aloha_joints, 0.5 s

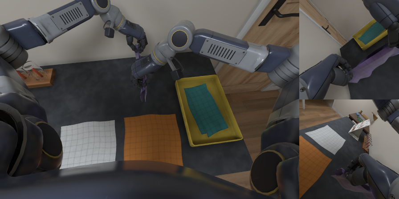R joints 22 81 -89 95 102 -60 -36, 380 61 190, 0 1 -100, -23 97 1, 0, tips 16 43 122, 21 57 125, 4 56 124, -13 54 121, -28 55 109. L joints 37 86 -92 70 115 -60 -51, 566 111 186, 0 0 -100, -25 97 0, 1, tips 16 -43 122, 21 -58 125, 4 -60 125, -13 -55 122, -28 -57 110. Torso joints 612. Base. Head 6 64. Camera 96 7 652, 43 4 -90, 10 -99 0
[0.640, 1.497, -1.606, 1.214, 1.999, -1.055, -0.890, 0.01, 0.016, -0.043, 0.122, 0.021, -0.058, 0.125, 0.004, -0.060, 0.125, -0.013, -0.055, 0.122, -0.028, -0.057, 0.110, 0.391, 1.408, -1.549, 1.662, 1.775, -1.049, -0.635, 0.00, 0.016, 0.043, 0.122, 0.021, 0.057, 0.125, 0.004, 0.056, 0.124, -0.013, 0.054, 0.121, -0.028, 0.055, 0.109, 0.612, 0.000, 0.000, 0.000, 0.101, 1.120]

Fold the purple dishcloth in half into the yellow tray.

[0.640, 1.497, -1.606, 1.214, 1.999, -1.055, -0.890, 0.00, 0.017, -0.055, 0.117, 0.021, -0.050, 0.121, 0.004, -0.055, 0.123, -0.013, -0.055, 0.122, -0.028, -0.057, 0.110, 0.391, 1.408, -1.549, 1.662, 1.775, -1.049, -0.634, 0.00, 0.017, 0.054, 0.117, 0.020, 0.049, 0.121, 0.005, 0.053, 0.123, -0.013, 0.054, 0.121, -0.028, 0.055, 0.109, 0.612, 0.000, 0.000, 0.000, 0.101, 1.119]
